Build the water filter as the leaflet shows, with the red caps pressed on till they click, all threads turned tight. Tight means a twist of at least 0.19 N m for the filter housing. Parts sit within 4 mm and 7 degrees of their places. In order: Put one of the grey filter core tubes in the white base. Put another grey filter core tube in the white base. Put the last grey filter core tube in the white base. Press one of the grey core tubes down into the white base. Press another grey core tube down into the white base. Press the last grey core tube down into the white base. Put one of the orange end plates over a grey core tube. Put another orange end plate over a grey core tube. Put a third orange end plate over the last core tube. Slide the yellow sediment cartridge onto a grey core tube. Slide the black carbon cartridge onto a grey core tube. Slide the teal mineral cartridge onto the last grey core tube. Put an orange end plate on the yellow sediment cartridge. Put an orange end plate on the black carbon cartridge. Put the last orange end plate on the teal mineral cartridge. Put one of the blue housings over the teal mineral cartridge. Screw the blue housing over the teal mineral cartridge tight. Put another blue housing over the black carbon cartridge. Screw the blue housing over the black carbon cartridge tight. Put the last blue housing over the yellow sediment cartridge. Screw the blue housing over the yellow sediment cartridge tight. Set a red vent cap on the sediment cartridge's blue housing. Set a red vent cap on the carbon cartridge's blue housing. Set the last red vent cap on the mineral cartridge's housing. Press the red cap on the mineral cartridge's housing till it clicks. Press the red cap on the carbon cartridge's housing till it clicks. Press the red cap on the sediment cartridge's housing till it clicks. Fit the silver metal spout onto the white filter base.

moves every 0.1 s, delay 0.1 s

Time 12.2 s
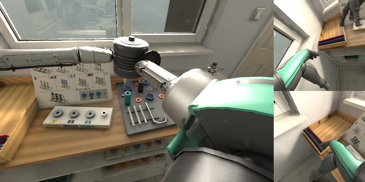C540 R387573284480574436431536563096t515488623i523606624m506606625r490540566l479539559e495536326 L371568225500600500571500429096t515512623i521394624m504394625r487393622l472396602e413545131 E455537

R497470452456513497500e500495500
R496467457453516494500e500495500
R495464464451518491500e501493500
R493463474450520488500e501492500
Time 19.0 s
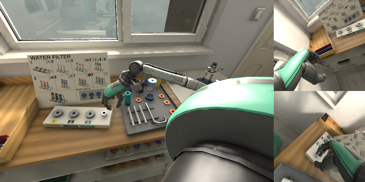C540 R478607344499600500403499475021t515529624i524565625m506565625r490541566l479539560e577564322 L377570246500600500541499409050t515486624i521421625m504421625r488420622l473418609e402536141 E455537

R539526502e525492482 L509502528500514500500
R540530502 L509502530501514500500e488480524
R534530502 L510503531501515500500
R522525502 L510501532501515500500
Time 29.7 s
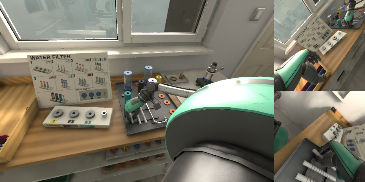C540 R498632346500600500403500475000t517543624i524555626m506550625r490540566l479539559e588567310 L388573280501600499484499401050t515486624i521421625m504421625r488420622l473418609e391515175 E455537

Rt500506498i499498499m500497499r500500499l500500499
Rt500499500i500501500m500501500r500500501l500500501
Rt500497501i500502501m500503501r500500501l500500501
Rt500497500i500503500m500503500
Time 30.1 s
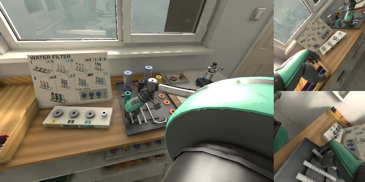C540 R498632346501600500403500475000t517544624i523554625m506549625r490540565l479539559e588567310 L388573280501600499484499401050t515486624i521421625m504421625r488420622l473418609e391515175 E455537

Rt500497500i500504500m500504500
Rt500496500i500505500m500505500
Rt499490500i501511500m500512500
Rt498486500i501514500m500515500
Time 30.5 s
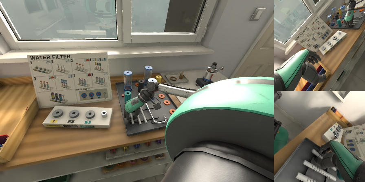C540 R498632346501600500403500474000t517541624i523557625m506553625r490540566l479539559e588567310 L388573280501600499484499401050t515486624i521421625m504421625r488420622l473418609e391515175 E455537

Rt498486500i501513500m500511500
Rt499493500i501510500m500503500
Rt500499501i500502501
Rt500500501i500495501m500499501
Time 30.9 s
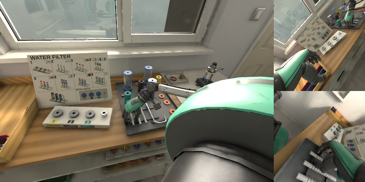C540 R498632346501600499403500474026t515528624i524571625m506566625r490540566l479539559e588567310 L388573280501600499484499401050t515486624i521421625m504421625r488420622l473418609e391515175 E455537

Ri500493501
Rt500504499i500498499m500499500
Rt500501500i500496500
Ri500497500
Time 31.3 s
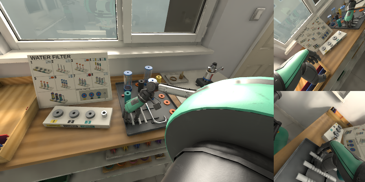C540 R498632346501600499403500474022t515530624i524568625m506565625r490540566l479539559e588567310 L388573280501600499484499401050t515486624i521421625m504421625r488420622l473418609e391515175 E455537

hold
Ri499497499
Ri499497499
Ri499497499
Ri500497499
R501496500i500497499
R501489500i500497499
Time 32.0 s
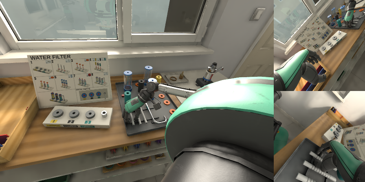C540 R498632346501600500403500474021t515529625i524565625m506564625r490540566l479539559e588567310 L388573280501600499484499401050t515486624i521421625m504421625r488420622l473418609e391515175 E455537

R501483500
R501482500i500500501
R500486500i500502501
hold
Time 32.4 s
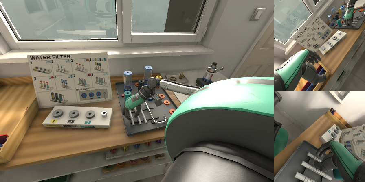C540 R498626346501600500403500474020t515529625i524563625m506564625r490540566l479539559e589565310 L388573280501600499484499401050t515486624i521421625m504421625r488420622l473418609e391515175 E455537

hold
hold
R501497501500500503500
R502495502499501505500
R503498502499501506500
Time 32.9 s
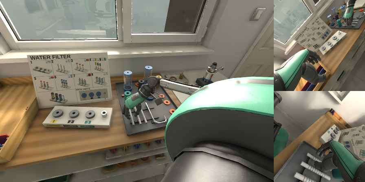C540 R498625347499600500403499474021t515529625i524565626m506564625r490540566l479539559e589565310 L388573280501600499484499401050t515486624i521421625m504421625r488420622l473418609e391515175 E455537

R503503501499501505500
R502504501499501503500
R501501501
hold
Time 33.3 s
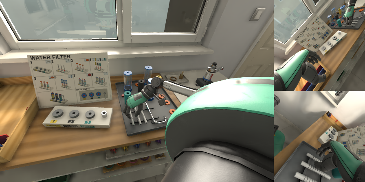C540 R499625347492600498403492476021t515529625i524565626m506564625r490540566l479539559e590569306 L388573280501600499484499401050t515486624i521421625m504421625r488420622l473418609e391515175 E455537

hold
R499509499500499500500
R498518499
R498519499
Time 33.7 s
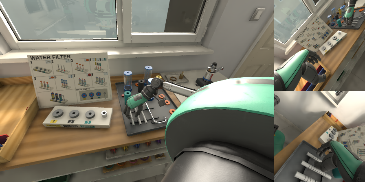C540 R499627347492600498403492475021t515529625i524565626m506564625r490540566l479539559e590569306 L388573280501600499484499401050t515486624i521421625m504421625r488420622l473418609e391515175 E455537

R499514500
R499507499
Rt500499500
hold
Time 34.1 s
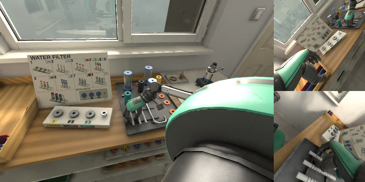C540 R498632347492600498403492475020t515530624i524565626m506564625r490540566l479539559e589571306 L388573280501600499484499401050t515486624i521421625m504421625r488420622l473418609e391515175 E455537

Rt500503500i500496500m500498500
Rt500505500i500494500m500496500
Ri500494500m500496500
Rt500506500i500494500m500495500
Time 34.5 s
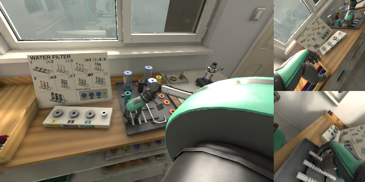C540 R498632347493600498403492475015t515531625i524560626m506562625r490540566l479539559e589571306 L388573280501600499484499401050t515486624i521421625m504421625r488420622l473418609e391515175 E455537

Rt500506499i500494499m500495500
R500502500t500507499i500499499m501500500
Rt500507499
Rm500501500
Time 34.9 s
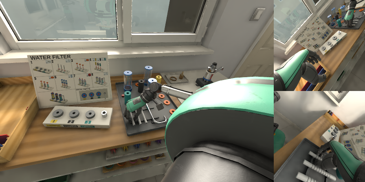C540 R498632347493600498403492475009t515535625i524558626m507559625r490540566l479539559e589571307 L388573280501600499484499401050t515486624i521421625m504421625r488420622l473418609e391515175 E455537

Rt500506500
Rt501509497i499495499m499495498
Rt502517493i498490497m499491496r500500498l501501498
Rt503524489i498487495m499488494r500500497
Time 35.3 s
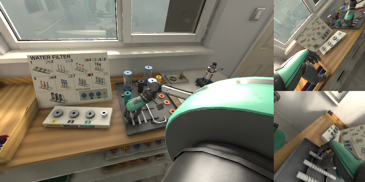C540 R498632347493600498403492475007t515537625i524558625m506559625r490540566l479539559e589571307 L388573280501600499484499401050t515486624i521421625m504421625r488420622l473418609e390515175 E455537

Ri498488495r500500497l501500497
Rm500490496r500500497l500500498
Rr500500497l500500498
Rt502522491r500500497l500500498
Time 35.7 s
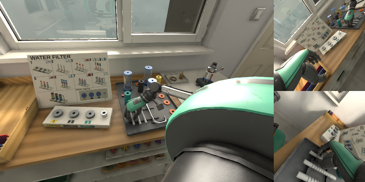C540 R498632347492600498403492475003t515539624i524556625m507558625r490540562l479540556e589571306 L388573280501600499484499401050t515486624i521421625m504421625r488420622l473418609e390515175 E455537

Rr500500497l500501498
R500499499
R500492499499500501500r500501498l500501498
R498484499e502494502
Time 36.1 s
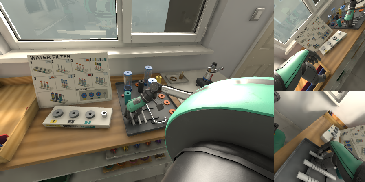C540 R499632347492600498403492475003t515539624i524556625m507558625r491540559l479540554e589571306 L388573280501600499484499401050t515486624i521421625m504421625r488420622l473418609e391515175 E455537

R491477497495503502500e500493506
R483474495490506503500r499501499l500501498
R473472492486508505500
R465472490485509505500
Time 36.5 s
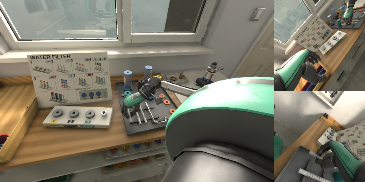C540 R494622345488599489403486482003t515539624i524556625m507558625r490541557l478541551e589569308 L388573280501600499484499401050t515486624i521421625m504421625r488420622l473418609e391515175 E455537

R461473489484510506500r500501499
R460474488483510506500
R460475487483510506500
R459475488483511506500
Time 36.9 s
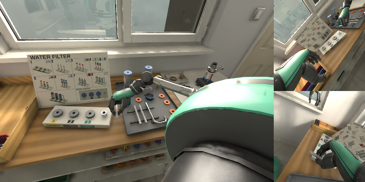C540 R477611339478592469403477499003t515539624i524556625m507558625r490542556l478542551e583570313 L388573280501600499484499401050t515486624i521421625m504421625r488420622l473418609e391515175 E455537

R459476490483511506500
R458476492483510506500
R458476495484510506500
R458476497484511507500
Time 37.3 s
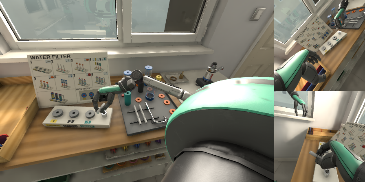C540 R460601335465580451406471519003t515539624i524556625m507558625r490542556l478542551e575576316 L388573280500600499484499401050t515486624i521421625m504421625r488420622l473418609e391515175 E455537

R458476500484511507500
R458476503483511506500
R458476506483510506500
R458477508484510506500
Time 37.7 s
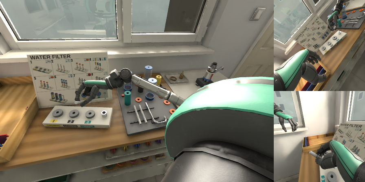C540 R442590335451564440413471540003t515539624i524556625m507558625r490542556l478542551e563582319 L388573280500600499484499401050t515486624i521421625m504421625r488420622l473418609e391515175 E455537

R458478510484511506500
R459479513484511506500
R459481515484511506500
R458486517484511506500e465503501
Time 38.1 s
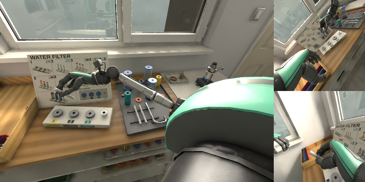C540 R424580339438544435422475557003t515539624i524556625m507558625r490542556l478542551e549586320 L388573280500600499484499401050t515486624i521421625m504421625r488420622l473418609e391515175 E455537

R458499517483511506500
R460513516483511506500
R468531512483511505500t503521491m498489495r500501499
R477542508484511505500
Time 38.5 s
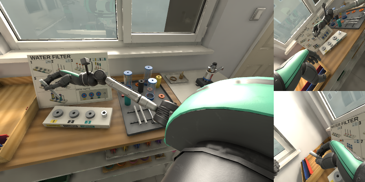C540 R407580345426523436433485572003t515539624i524556625m507558625r490542556l478542551e533589319 L388573280500600499484499401050t515486624i521421625m504421625r488420622l473418609e391515175 E455537

R488549505485511505500
R495547502486510505500
R499540500489508504500
R499530499493505503500
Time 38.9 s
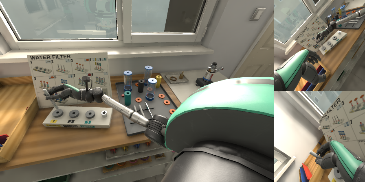C540 R401598347417504444444497583003t515539624i524556625m505557625r490543556l478542551e525597307 L388573280501600499484499401050t515486624i521421625m504421625r488420622l473418609e391515175 E455537

R500516499
R500506500499501500500
hold
hold
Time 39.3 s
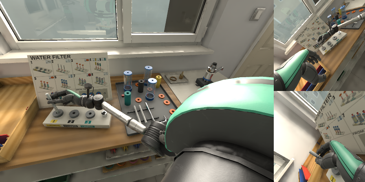C540 R401603347415500447447499585003t516540624i524557625m505557625r490543556l478542551e522600302 L388573280501600499484499401050t515486624i521421625m504421625r488420622l473418609e391515175 E455537

R498499501501500501500
R496492501501500502500t502514493i498492497m500496498
R496495500501500502500
R499501499t499495503i500499501m501501503r500498511l501497509
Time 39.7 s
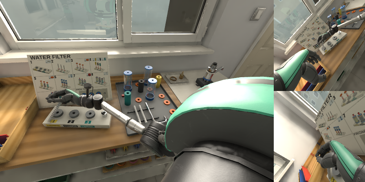C540 R400602347415499447447498585000t516548621i523554624m505551622r490543556l478542551e521600301 L388573280501600499484499401050t515486624i521421625m504421625r488420622l473418609e391515175 E455537

hold
Rt499497503i500497501m501499502
Rt499499501i500497500m501500500r500500502
Rt500503499m500498499r500500498l500501499
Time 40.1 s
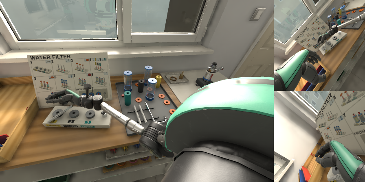C540 R400603347415499447447498585000t516543624i524554626m506552625r490541566l479539559e520600301 L388573280501600499484499401050t515486624i521421625m504421625r488420622l473418609e391515175 E455537

Rt500504499i500498499m500497499r500500497l500500498
Rt500504499r500500497l500500497
Ri499498499r500500497l500500498
Rl500501498
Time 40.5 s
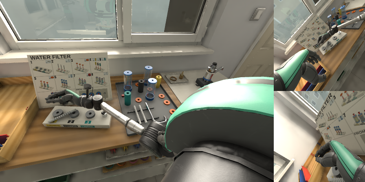C540 R400603347415499447447498585000t516544624i524553625m506551625r490541563l479539557e520600301 L388573280501600499484499401050t515486624i521421625m504421625r488420622l473418609e391515175 E455537

hold
R501497501501500499500t499501499i500499499m500500499
R501492502502501497500t499494500i500505500m500506500r500500502l501500502
R504489506505501494500t499487500i501510500m500512500r500499503l500500502
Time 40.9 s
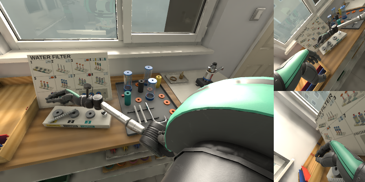C540 R400602347415500447447497585000t516543624i524553625m507551625r490541561l478540556e521600301 L388573280501600499484499401050t515486624i521421625m504421625r488420622l473418609e391515175 E455537

R508489511508502491500t499486500i500511500m500512500r500499503l500500503
R512490516511503488500m500508500r500500502
R512491518513503486500r500500502
R513491518513503485500l500499501
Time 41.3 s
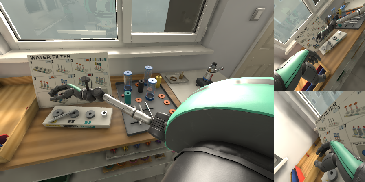C540 R403599352415519451449494586020t515530624i524565625m507564625r490540565l478540559e528596310 L388573280501600499484499401050t515486624i521421625m504421625r488420622l473418609e391515175 E455537

R513491518513503485500
R512489512513503485500
R511485505513503485500
R508483494513503485500
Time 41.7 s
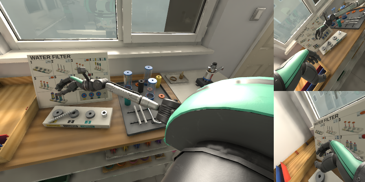C540 R408596358420545460451488586021t515529624i524565625m507565625r490540566l478539560e535587320 L388573280501600499484499401050t515486624i521421625m504421625r488420622l473418609e391515175 E455537

R504483486513503485500
R500486479513504485500
R498488477513504485500
R498495476513503485500
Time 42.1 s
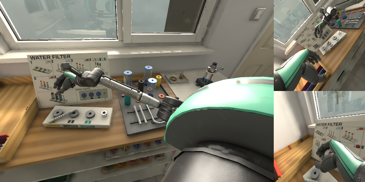C540 R410590353430566475453483586021t515529624i524565625m507565625r490540566l478539560e536585322 L388573280501600499484499401050t515486624i521421625m504421625r488420622l473418609e391515175 E455537

R499502478513503485500
R499511480513503485500
R500516485514503485500
R500519488513503485500
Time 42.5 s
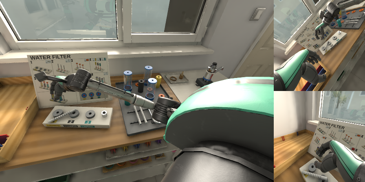C540 R410593345445583492453477585021t515529624i524565625m507565625r490540566l478539560e531586321 L388573280501600499484499401050t515486624i521421625m504421625r488420622l473418609e391515175 E455537

R500521491513503485500
R500522492513503485500
R500523494513503485500
R500523494513503485500
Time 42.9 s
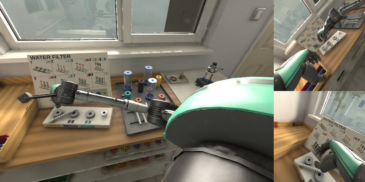C540 R411602342464593510451471582021t515529624i524565625m507565625r490540566l478539560e525586320 L388573280501600499484499401050t515486624i521421625m504421625r488420622l473418609e391515175 E455537

R500523496513503485500
R500521496512503486500
R500519497511503488500e485498496
R500517498509502490500
